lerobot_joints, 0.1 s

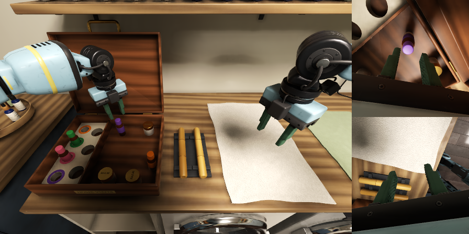R joints 138 53 -112 115 -72 86 -58, 421 -258 197, 0 0 -100, -90 -43 0, 50. L joints 117 31 -104 72 -79 84 -100, 589 230 125, 0 0 -100, 66 -75 1, 36. Torso joints 475. Base. Head 0 42. Camera 150 0 501, 74 0 -67, 0 -100 0
{"right_j1.pos": 138.1, "right_j2.pos": 53.3, "right_j3.pos": -111.9, "right_j4.pos": 115.0, "right_j5.pos": -72.2, "right_j6.pos": 85.9, "right_j7.pos": -57.7, "right_grip.pos": 46, "left_j1.pos": 117.1, "left_j2.pos": 31.5, "left_j3.pos": -104.2, "left_j4.pos": 72.2, "left_j5.pos": -79.1, "left_j6.pos": 83.9, "left_j7.pos": -99.8, "left_grip.pos": 33, "t1.pos": 475.0, "forward.pos": 0.0, "left.pos": 0.0, "turn_left.pos": 0.0, "pan.pos": 0.0, "tilt.pos": 42.0}

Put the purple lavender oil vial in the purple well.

{"right_j1.pos": 138.1, "right_j2.pos": 53.2, "right_j3.pos": -111.9, "right_j4.pos": 114.9, "right_j5.pos": -72.2, "right_j6.pos": 85.9, "right_j7.pos": -57.7, "right_grip.pos": 46, "left_j1.pos": 115.4, "left_j2.pos": 31.9, "left_j3.pos": -104.6, "left_j4.pos": 72.0, "left_j5.pos": -80.1, "left_j6.pos": 82.2, "left_j7.pos": -100.4, "left_grip.pos": 33, "t1.pos": 474.9, "forward.pos": 0.0, "left.pos": -0.1, "turn_left.pos": 0.0, "pan.pos": 0.0, "tilt.pos": 42.0}
